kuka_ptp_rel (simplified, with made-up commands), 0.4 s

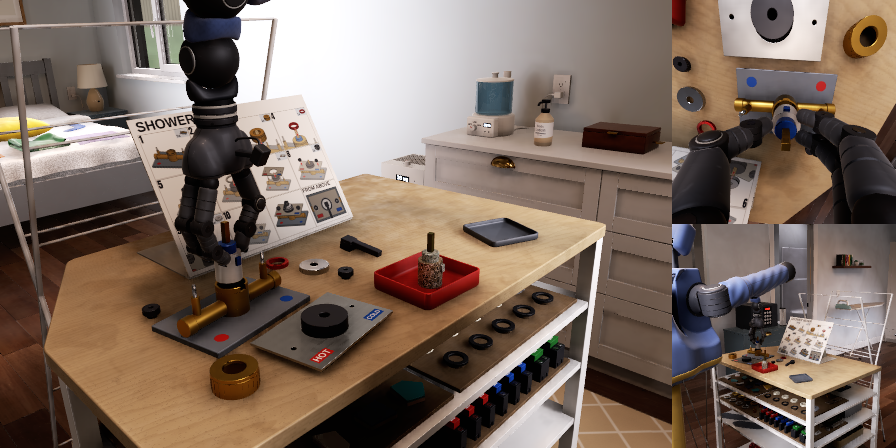R joints 103 6 -115 84 -68 16 82, 787 107 115, 1 0 -100, 7 100 0, 29, tips 0 -26 176, 15 25 178, -15 26 177. Torso joints 742. Camera 233 694 420, 50 -80 -33, -85 -52 -4

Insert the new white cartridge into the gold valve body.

PTP_REL {A1 -0.64, A2 0.08, A3 -0.06, A4 0.14, A5 0.30, A6 -0.77, A7 0.60}
GRIP(14.9)
